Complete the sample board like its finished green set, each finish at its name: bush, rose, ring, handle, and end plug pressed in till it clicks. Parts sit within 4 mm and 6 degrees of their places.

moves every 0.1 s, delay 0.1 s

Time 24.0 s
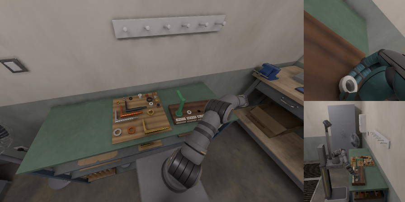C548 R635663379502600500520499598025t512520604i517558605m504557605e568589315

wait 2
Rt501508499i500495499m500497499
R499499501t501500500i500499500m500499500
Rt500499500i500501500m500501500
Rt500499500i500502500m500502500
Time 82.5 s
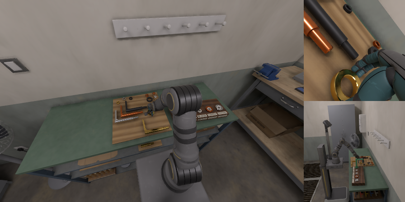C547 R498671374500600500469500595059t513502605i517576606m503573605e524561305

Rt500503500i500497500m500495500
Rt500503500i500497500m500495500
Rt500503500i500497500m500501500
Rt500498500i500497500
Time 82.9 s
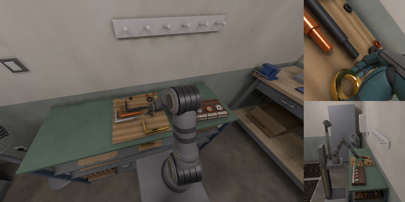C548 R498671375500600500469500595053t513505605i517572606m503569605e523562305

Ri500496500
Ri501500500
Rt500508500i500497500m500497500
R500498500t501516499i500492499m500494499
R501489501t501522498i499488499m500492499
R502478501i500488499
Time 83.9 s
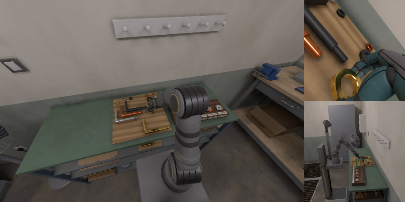C548 R500661375500600500469500595049t513507605i518569606m504568605e527558299

R542450513500505500500
R543452514500505500500
R543452514500505500500
R543452514500505500500
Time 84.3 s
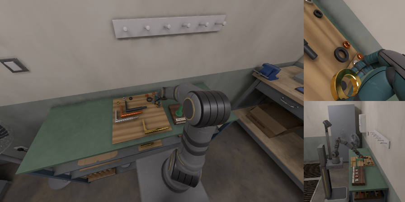C548 R512644379500600500475500597049t513507605i518569605m503568605e533554290

R543452514500505500500
R544452514500505500500
R545453514500505500500
R547455512500506500500
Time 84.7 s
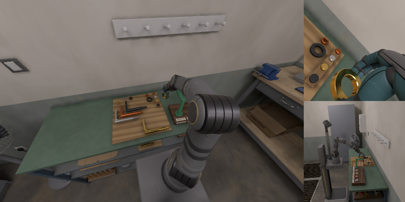C547 R527629384500600500480500598049t513507605i518569605m503568605e534553286

R552463506500506500500
R557474499500506500500
R561489492500506500500
R560504486500506500500
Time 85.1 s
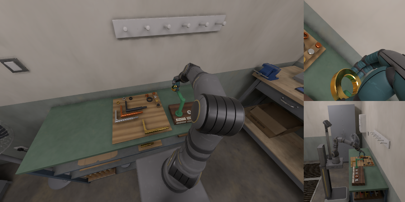C548 R544616386500600500487500599049t513507605i518569605m503568605e536553285

R554520481500506500500
R546534478500506500500
R535545478500505500500
R526553478499505500500
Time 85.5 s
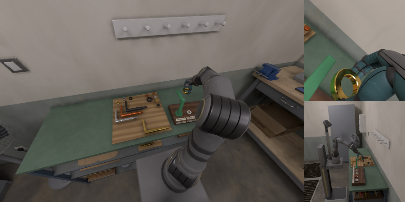C547 R562621381500600501493499600049t513507605i518569605m503568605e538553284

R519558479499505500500
R515559480499505500500e519505505
R513557481500505499500
R511552484500505499500
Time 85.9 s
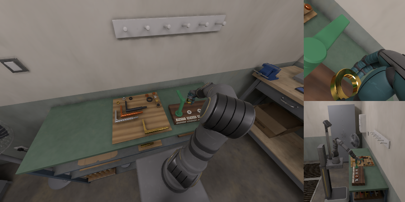C547 R569639373500600500499500600049t513507605i518569605m503568605e543554286

R507542489
R503532494
R501519498
hold
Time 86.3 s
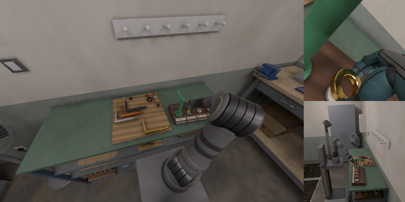C547 R572655369500600500503500600049t513507605i518569605m503568605e550557288

hold
hold
hold
R501504500
R502508499501500499500
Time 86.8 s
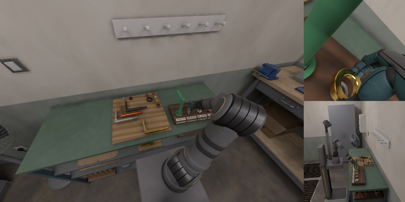C547 R572657369500600500503500600049t513507605i518569605m503568605e552558288

R502509499
R501508499
R500507500
R500507500
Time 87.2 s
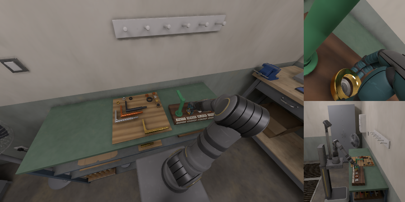C547 R573660369501600501503499600049t513507605i518569605m503568605e555559288

R499506500
R499505500
R500504500
hold
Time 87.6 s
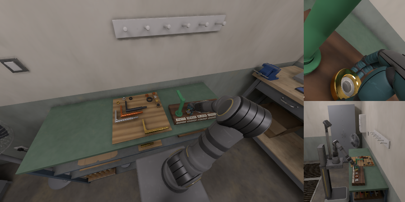C547 R573662369501600501503499600049t513507605i518569605m503568605e557560289

hold
hold
Rt500516499i500490499m500494499
Rt500505500i500496500m500498500
Rt500499500i500501500m500501500
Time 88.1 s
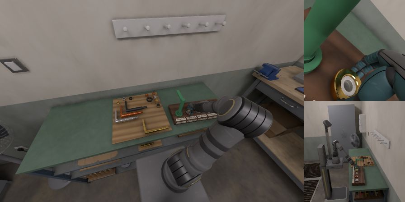C547 R573663369501600501503499600049t513507605i518569605m503568605e558561289

Rt500499500
Rt500499500i500502500m500502500
R500497501t500498500i500502500m500503500
R499488501t500495500i500507500m500507500
R499477502t500490500i500511500m500512500
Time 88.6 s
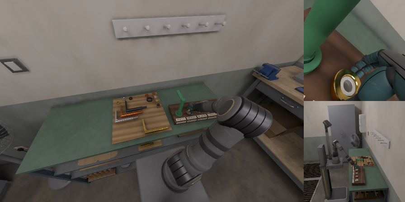C547 R573662369501600501503499600055t513504605i518572606m503571606e558561289

R497466505t500493500
R494458511
R489452519500501500500
R485447527500502500500
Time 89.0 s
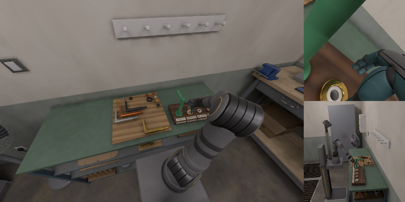C547 R572651371501600501503499600073t513496605i518582606m503582606e549557288

R483445532500503500500
R481444534499503500500
R481444535499503500500
R479445535500503500500
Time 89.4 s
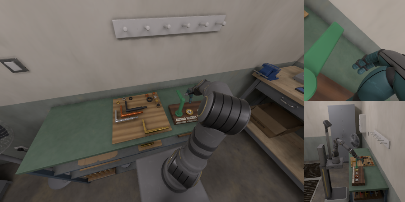C547 R566633381501600500506499600074t513496605i518582606m503583606e541555288

R472450534500503500500
R463458532500504500500
R451473529
R444487526501503501500
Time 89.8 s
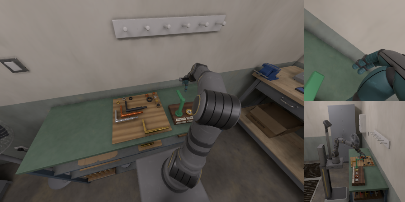C547 R556617392501600500509500600074t513496605i518582606m503583606e538555291

R440505522501503501500
R441520519500503501500
R444532516500503500500
R447540515500503500500
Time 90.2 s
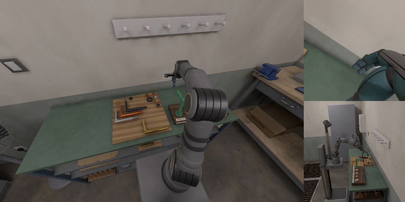C547 R537619399501600500513500599074t513496605i518582606m503583606e534556295

R449543514
R449545514500502501500
R450545514501502501500
R450545513501503501500
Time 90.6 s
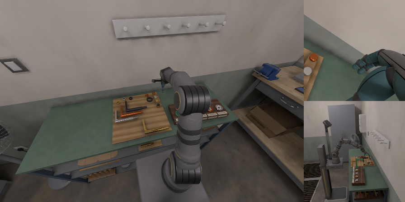C548 R520633404501600499515501599074t513496605i518582606m503583606e529560303

R450545513500503500500
R451545513500503500500
R455545512
R462543510501502500500
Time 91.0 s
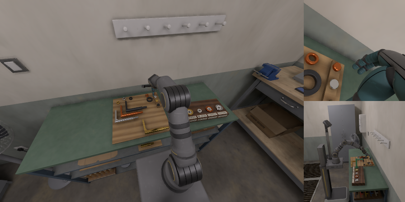C548 R504648409500600499519501598074t513496605i518582606m503583606e519568312

R474538507
R486531503
R495520501
hold
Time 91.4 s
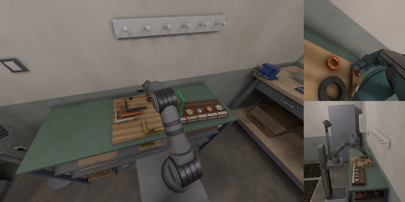C548 R495661411500600500520500598074t513496605i518582606m503583606e512576318

hold
hold
hold
R500508501t500504500i500496500m500496500
R501516501
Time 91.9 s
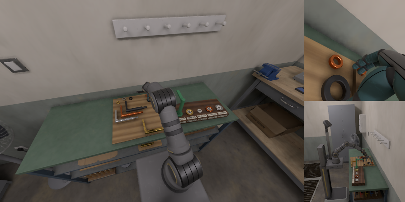C548 R495662411500600500520500598073t513496605i518582606m503582606e511577319

R501521501t500504500i500496500m500496500
R501521501t500503500i500496500m500496500
R500516501t500503500m500495500
R500512500t500503500i500496500m500495500
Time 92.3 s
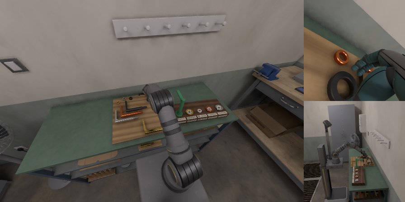C548 R495669411500600500520500598063t513501605i518576606m503577606e509580320

Rt500503500i500496500m500495500
Rt500503500m500495500
Rt500503500i500496500m500495500
Rt500503500i500496500m500495500
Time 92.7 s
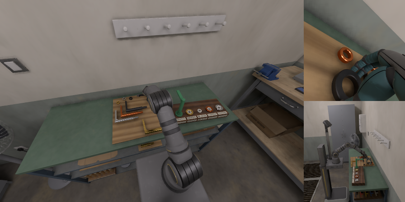C548 R495671411500600500520500598054t513504605i518572606m503571606e508581321

Rt500503500i500496500m500500499
Rt500502500i500499500m500499500
Rt500510499i499495499m500496499
Rt500518499i499490499m500493499
Rt501521498i499488499m500492499
R501497500t501522497i500486498m501490498
R502488500
R504475500
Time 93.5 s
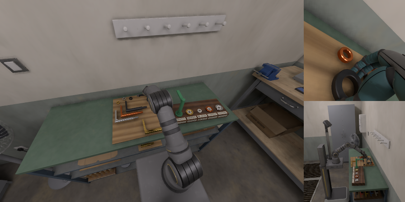C548 R495671411500600500520500598049t513507605i518569605m503569605e508581321

R513460499500502500500
R524450499500503500500
R537447497500505500500
R545449497499506500500
